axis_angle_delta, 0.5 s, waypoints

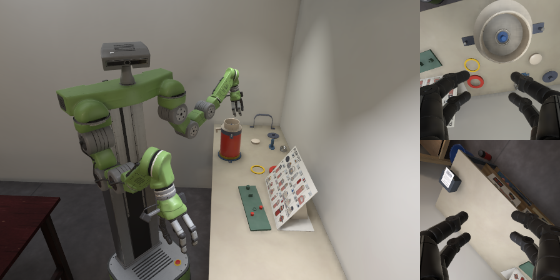R 643 -229 424, 40 -1 -92, -91 7 -40, 64, tips 19 -40 146, 18 40 146, -18 40 146, -18 -40 146. L 69 754 367, 21 13 -97, -50 87 1, 60, tips 18 38 147, 18 -38 147, -18 -39 147, -18 39 147. Base. Camera 1081 -575 1086, -60 63 -49, 71 70 2

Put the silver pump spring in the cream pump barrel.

right position: -0.5 0.8 0.4; rotation: -0.82 -0.57 0.01 0.5; gripper: 6.4; thumb: 0.0 0.0 0.0; index: 0.0 0.0 0.0; middle: 0.0 0.0 0.0; ring: 0.0 -0.1 0.0
left position: -0.4 0.7 -0.5; rotation: -0.69 -0.73 0.00 0.5; gripper: 6.1; thumb: 0.0 0.0 0.0; index: 0.0 0.0 0.0; middle: 0.0 0.0 0.0; ring: 0.0 0.0 0.0
base: -6.4 10.0 -7.3
